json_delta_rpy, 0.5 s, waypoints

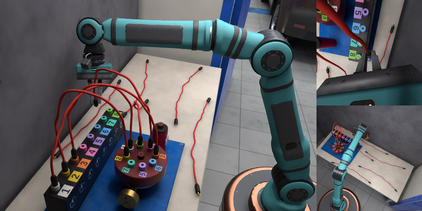R 849 65 174, -7 30 -95, 97 24 0, 14. Base. Camera 600 834 704, 4 -83 -56, -99 -10 7

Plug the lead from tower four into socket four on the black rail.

{"arm": {"position": {"x": -1.6, "y": 124.1, "z": 12.3}, "rotation": {"roll": 18.9, "pitch": 4.4, "yaw": 2.5}, "grip": 0.00}, "base": {"forward": -0.1, "left": -0.1, "turn_left": 0.0}}
